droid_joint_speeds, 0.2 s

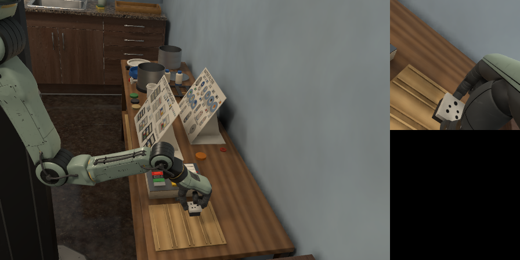R joints -52 13 99 10 -74 -16, 397 488 110, 2 3 -100, 37 93 4, 22, tips 20 28 149, 20 86 150, 8 52 78, -13 50 71. Torso joints 658. Base. Camera 1085 -116 927, -67 55 -49, 58 81 12

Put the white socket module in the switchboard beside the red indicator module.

[-0.45, -0.25, 0.39, -0.29, -0.08, 0.44, 0.93, 0.000, 0.000, 0.000, 0.000, 0.000, 0.000, 0.000, 0.005, 0.001, 0.000, 0.004, -0.007, 0.000, 0.000, 0.000, 0.00]
